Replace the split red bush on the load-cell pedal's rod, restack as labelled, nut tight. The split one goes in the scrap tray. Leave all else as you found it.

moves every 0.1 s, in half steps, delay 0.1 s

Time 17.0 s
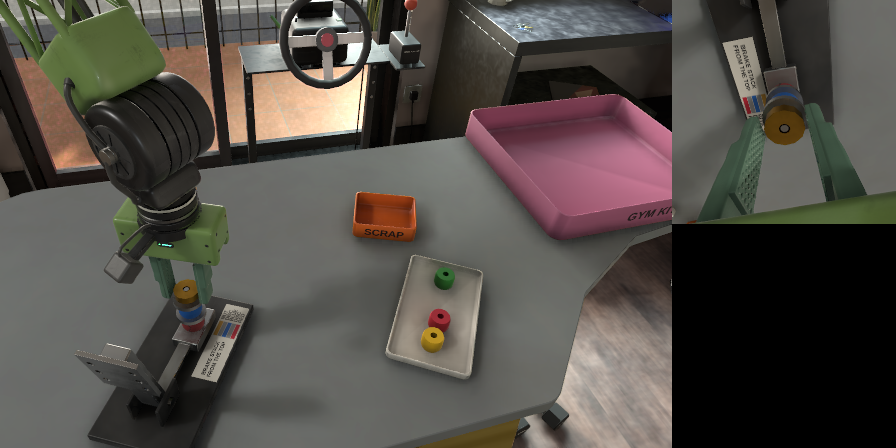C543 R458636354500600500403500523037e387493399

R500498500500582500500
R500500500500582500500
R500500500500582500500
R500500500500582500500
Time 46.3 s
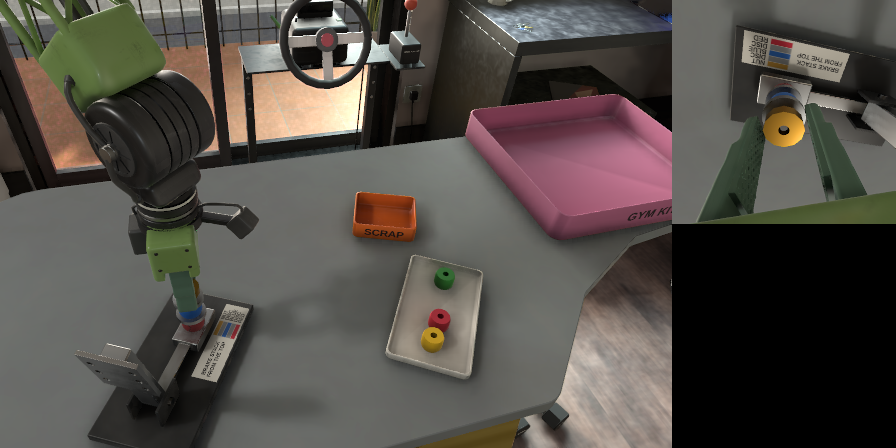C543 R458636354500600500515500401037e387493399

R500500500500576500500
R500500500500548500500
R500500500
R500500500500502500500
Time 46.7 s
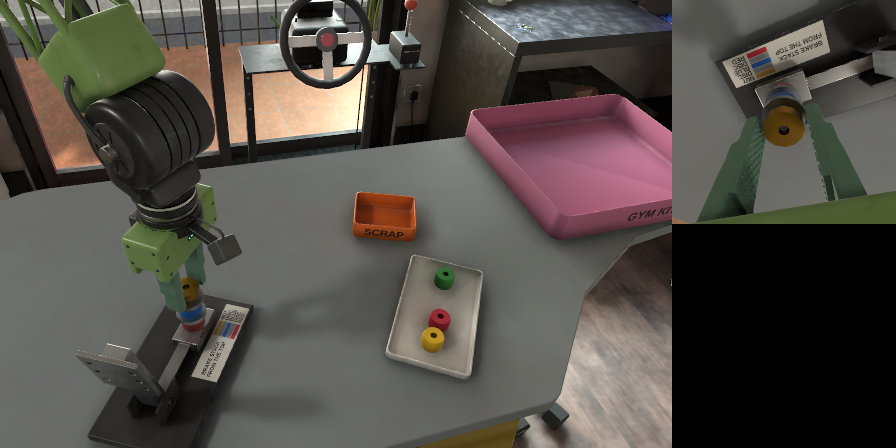C543 R458636354500600500465500406037e387493399

hold
R500500500500500500463
R500500500500498500500
R500500500500490500500
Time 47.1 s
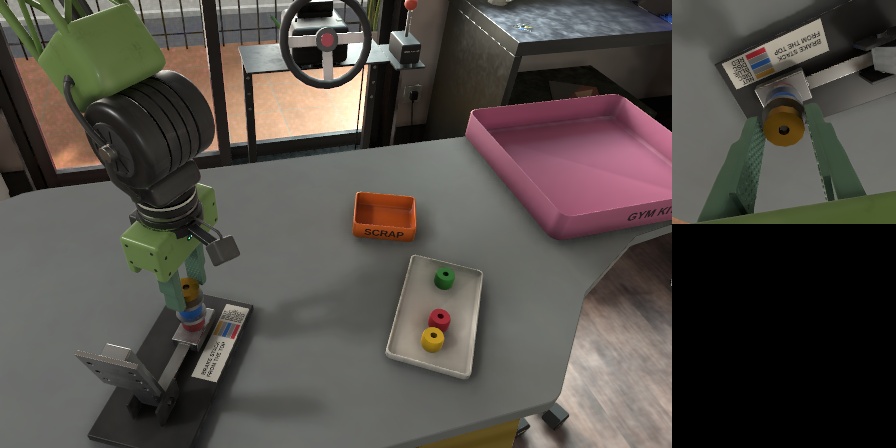C543 R458636354500600500464500407033e387493399

R500500500500462500500
R500500500500434500500
R500500500500420500500
R500500500500418500500
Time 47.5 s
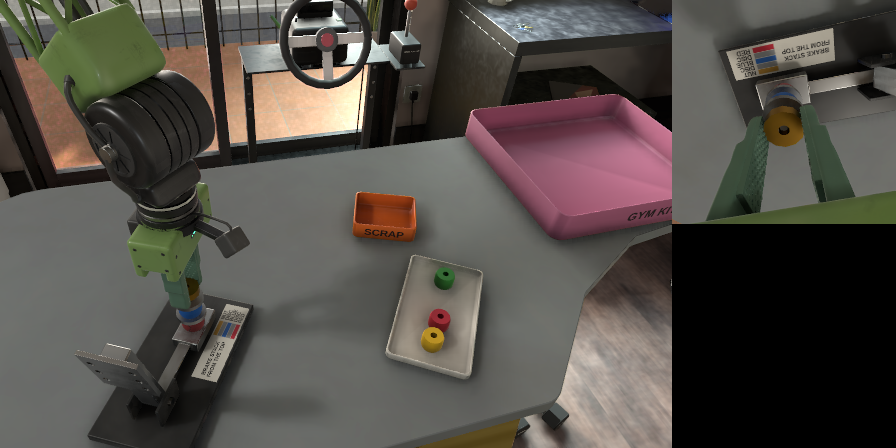C543 R458636354500600500498500400029e387493399

R500500500500418500500
R500500500500418500500
R500500500500418500500
R500500500500418500500
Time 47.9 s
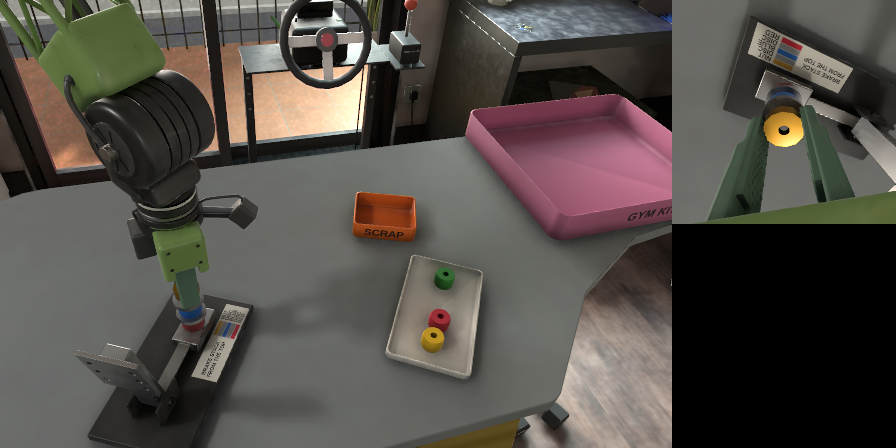C543 R458636354500600500550500413029e387493399

R500498500500418500500
R500498500500418500500
R500498500500418500500
R500498500500418500500
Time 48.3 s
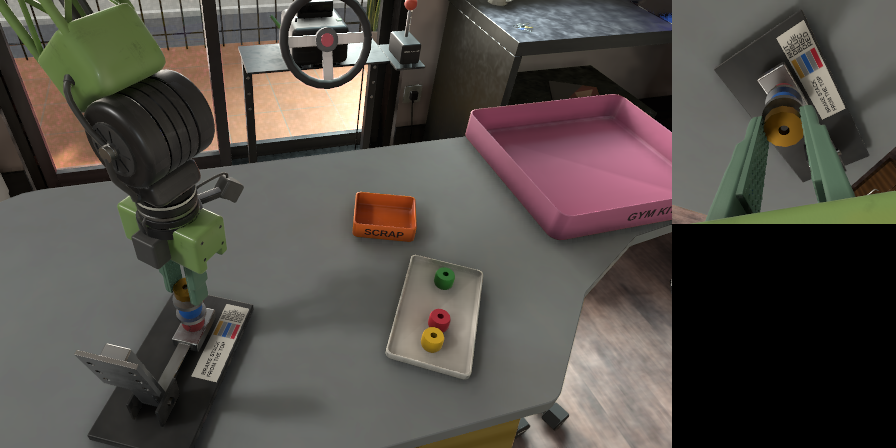C543 R458636354500600500591500458029e387492399

R500498500500418500500
R500498500500418500500
R500498500500418500500
R500498500500418500500
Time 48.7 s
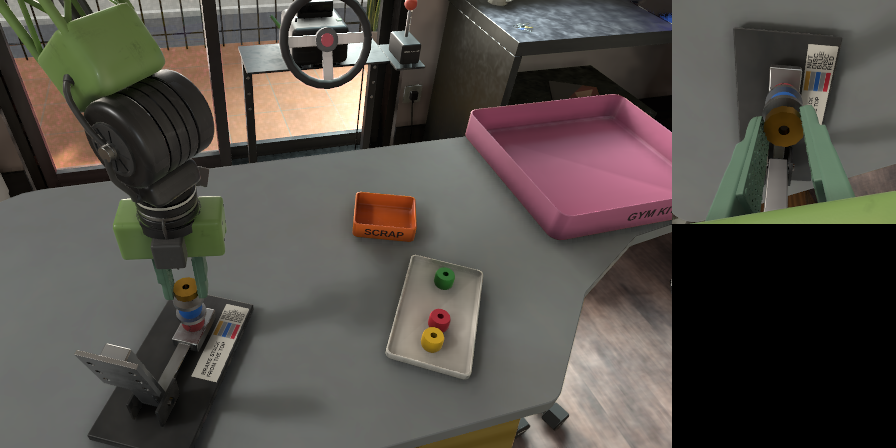C543 R458636354500600500598500518029e387492399

R500498500500418500500
R500498500500418500500
R500498500500418500500
R500498500500418500500
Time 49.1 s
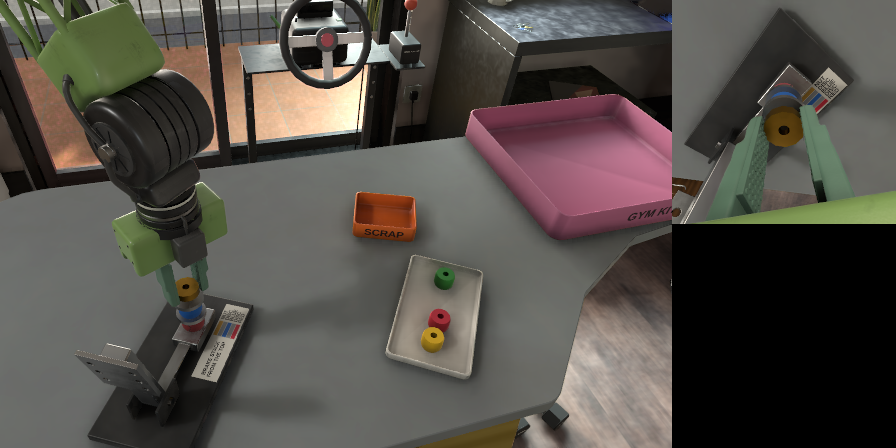C543 R458636354500600500570500572029e387492399

R500498500500418500500
R500498500500418500500
R500498500500418500500
R500498500500418500500
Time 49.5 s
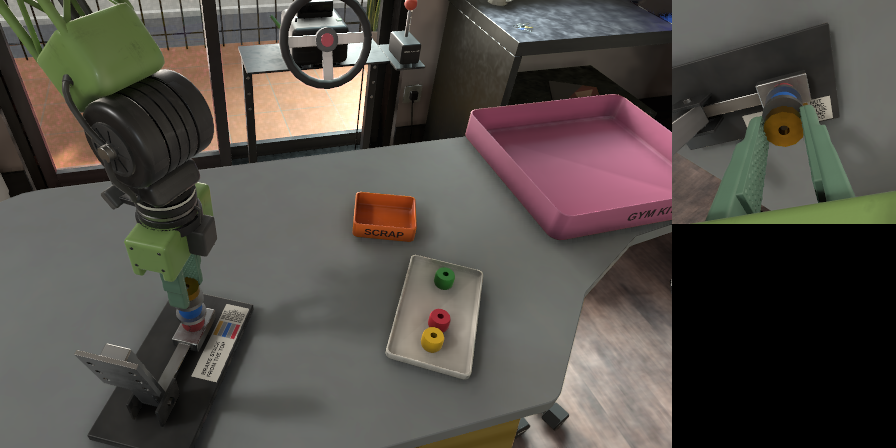C543 R458636354500600500515500599029e387492399

R500498500500418500500
R500500500500418500500
R500500500500418500500
R500500500500418500500
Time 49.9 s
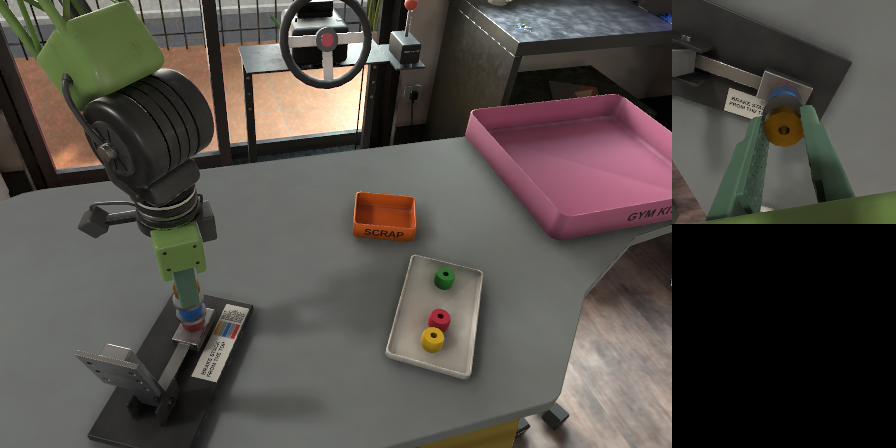C543 R458635354500600500455500589029e387492399

R500498500500418500500
R500498500500418500500
R500498500500418500500
R500500500500418500500
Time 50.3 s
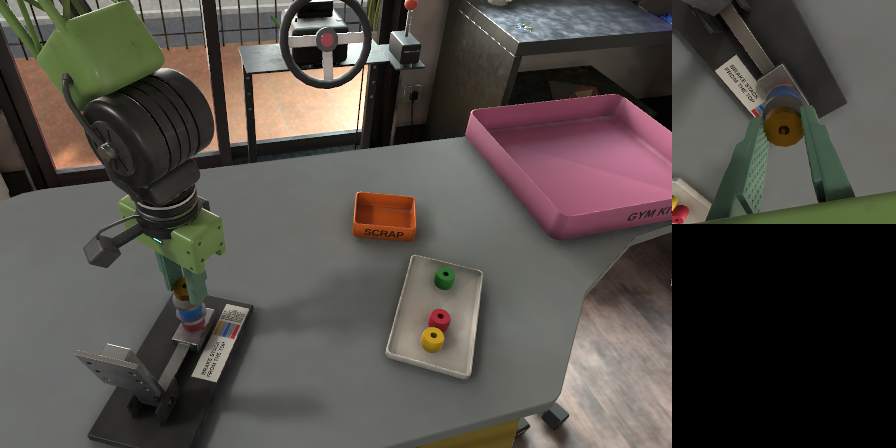C543 R458635354500600500411500547029e387492399

R500500500500418500500
R500500500500418500500
R500500500500418500500
R500500500500418500500
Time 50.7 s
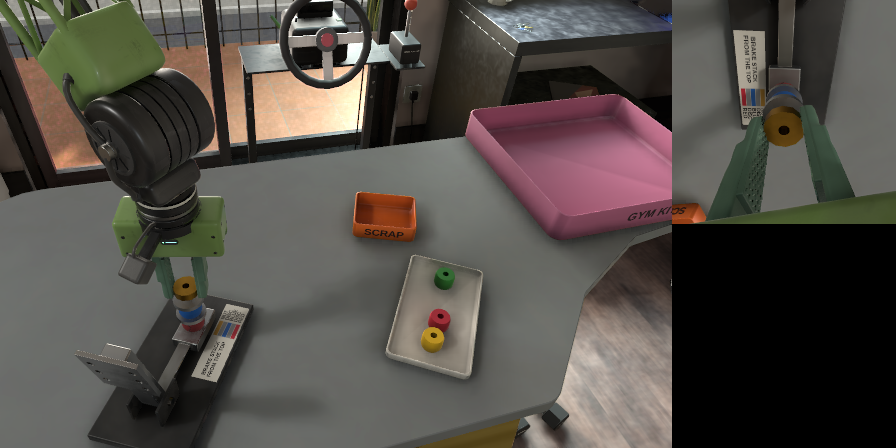C543 R458635354500600500401500487029e387492399

R500498500500420500500
R500498500500424500500
R500500500500452500500
R500500500
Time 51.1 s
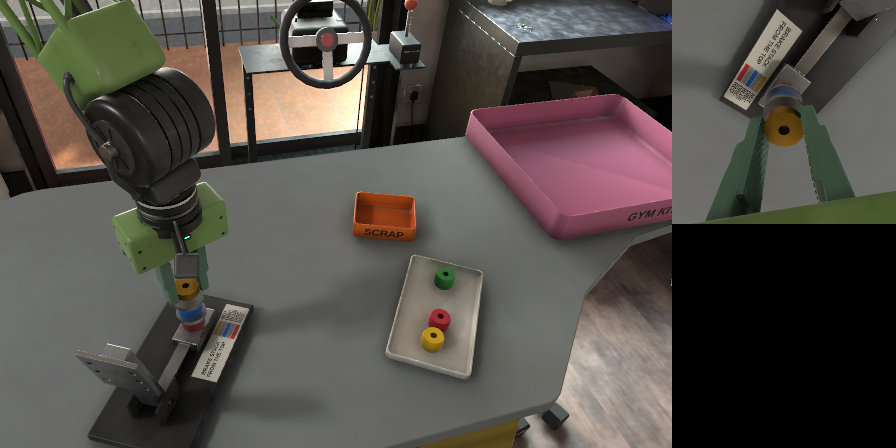C543 R458635354500600500426500433029e387492399

hold
hold
R500486500
R501474503
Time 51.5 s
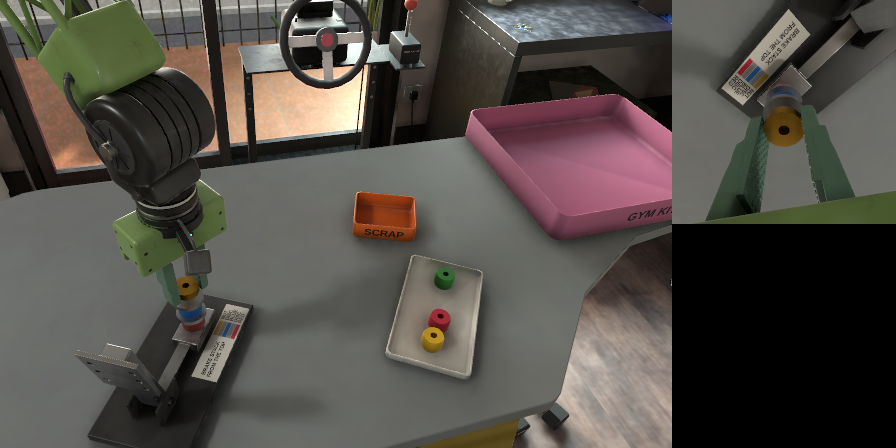C543 R458635354499600500431500428029e387492399

R504468520
R511476538
R518500563
R522530582
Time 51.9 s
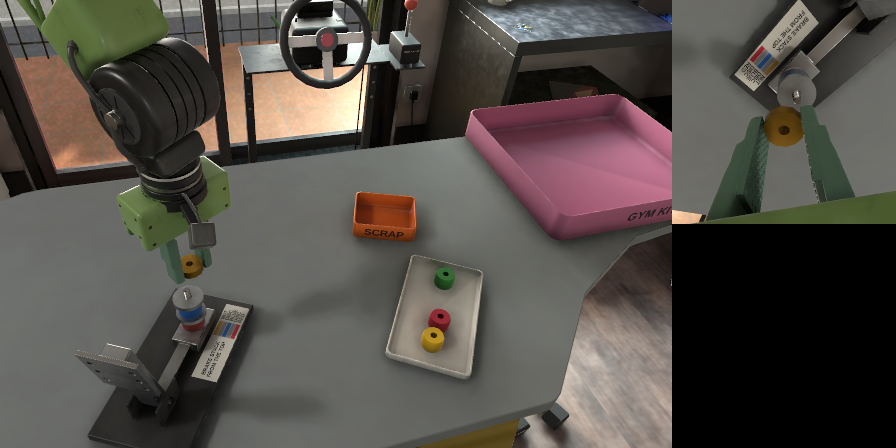C543 R459629360500600500431500428029e386489403

R525556590
R524564588
R521574580501498498500
R519578570
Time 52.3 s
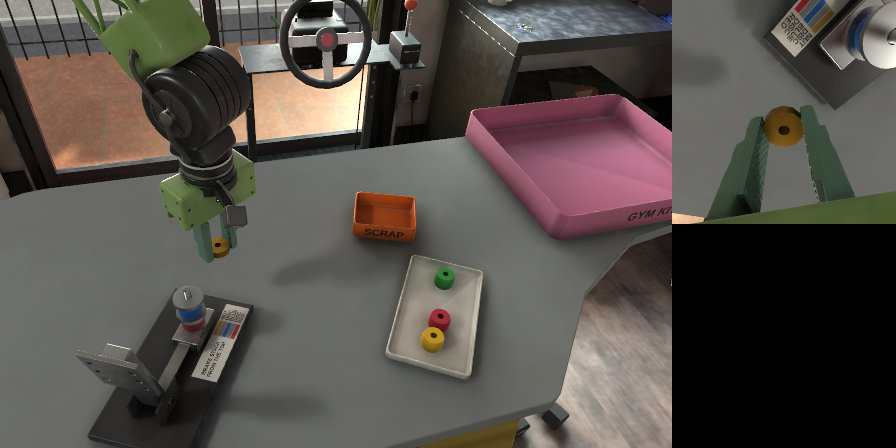C543 R464641379500600500431500428029e394491412

R512576547
R507564527
R502546510
R501526503
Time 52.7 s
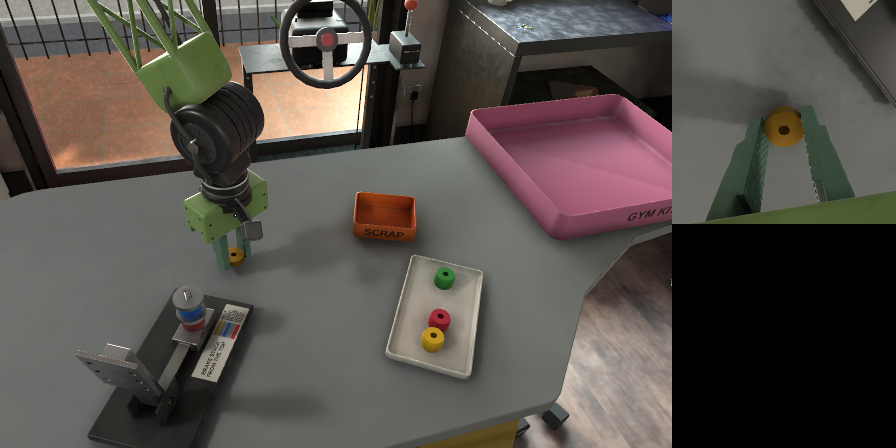C543 R466657388500600500431500427029e402500416

R500510500
hold
hold
R500502500500500500510
hold
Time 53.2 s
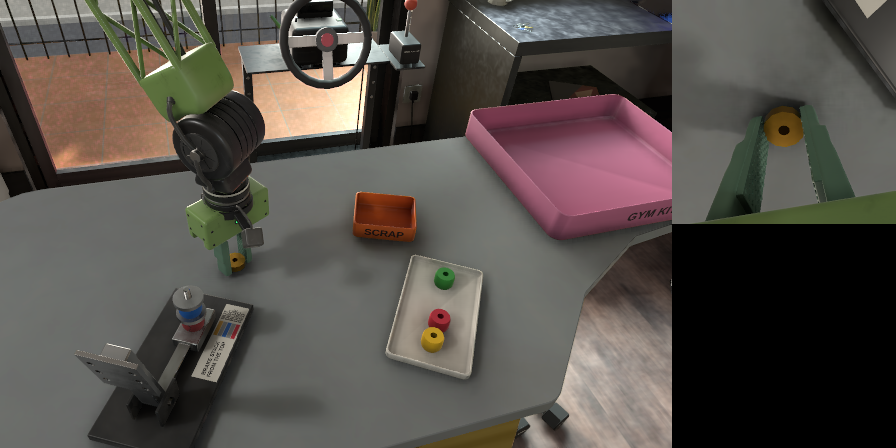C543 R467659388500600500431500427029e404502416

hold
hold
R500496500
R500488500
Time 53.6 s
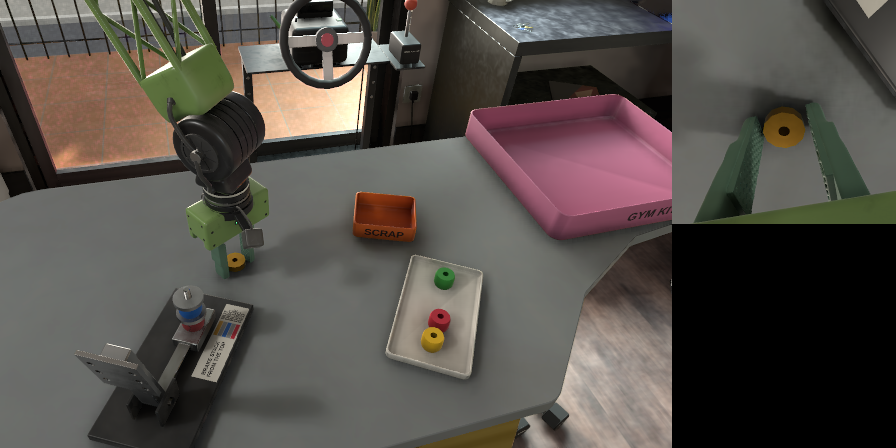C543 R467659388500600500431500427039e404503416

R498476499
R498454495500504500500
R497436488500508500509
R494432475500516500500
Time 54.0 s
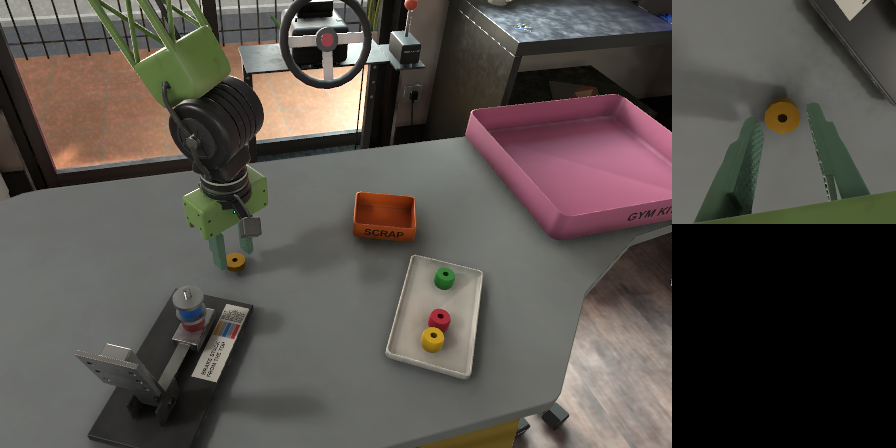C543 R466652387500600500430500429039e401499416

R489438460500528500500
R487448450500534500500
R484452447500534500500
R484458442500534500500
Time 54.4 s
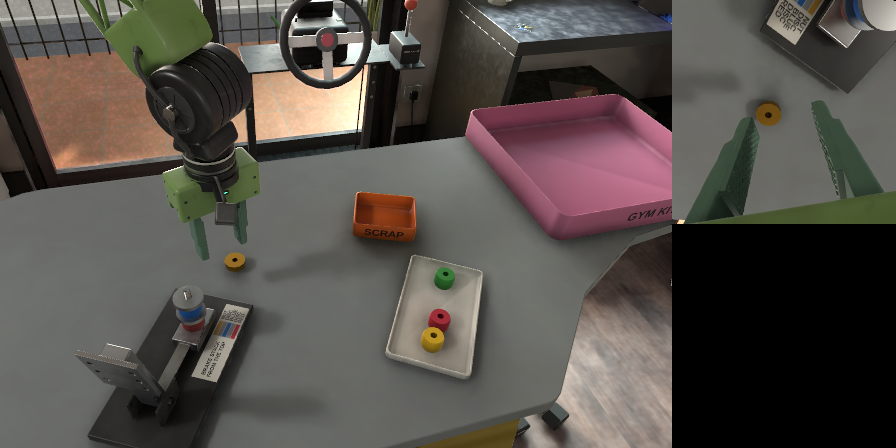C543 R464639379500600500417500445048e394491414

R483462440500536500500
R484468438500536500500
R483476435499534502500
R483490435499530502500
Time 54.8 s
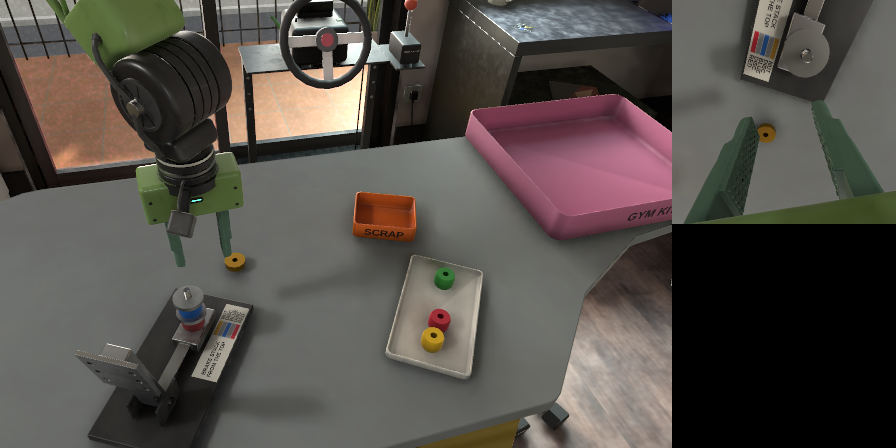C543 R461631365500600500405500469048e388488408

R484504442500524500500
R489528460500514500500
R494548480
R499558493
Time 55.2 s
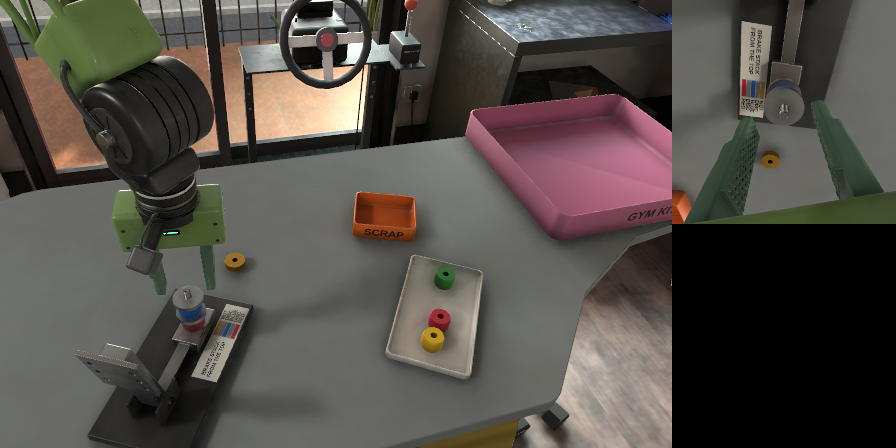C543 R458634355500600500401500483048e386491400

R499558497500500500500
R500542500
R501526503
hold
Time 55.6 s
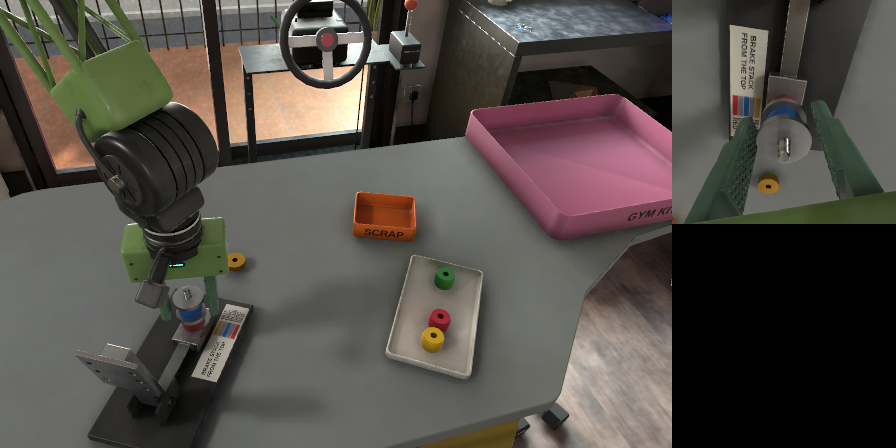C543 R458645354500600500401500483048e390497397

R500504500
hold
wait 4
R500500500500500500460
R500500500500500500460
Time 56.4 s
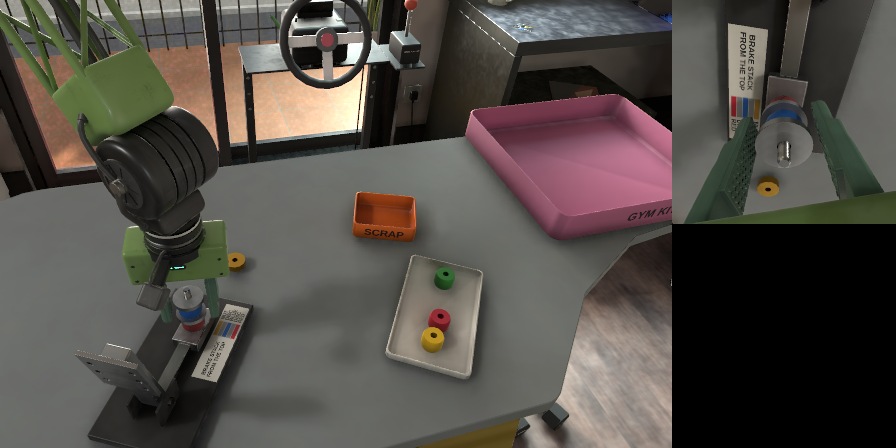C543 R458645354500600500401500483048e391498397

R500500500500500500460
R500500500500500500460
hold
hold
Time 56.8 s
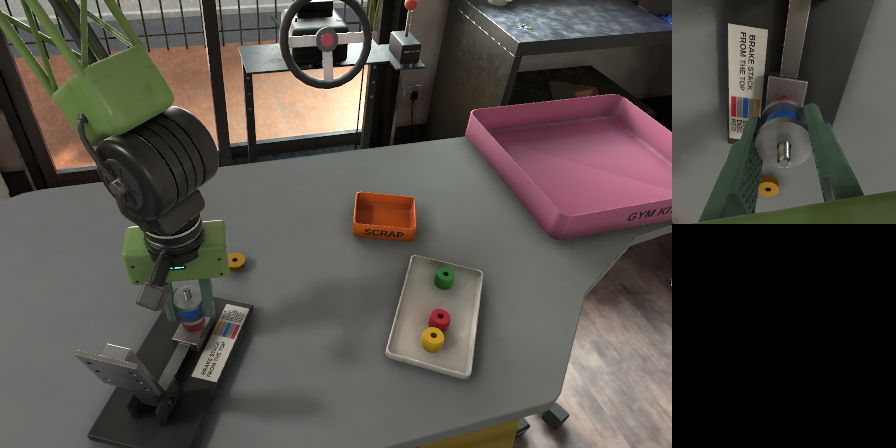C543 R458645354500600500401500483035e391498397

R500494500
R500482500
R500466500
R500454500
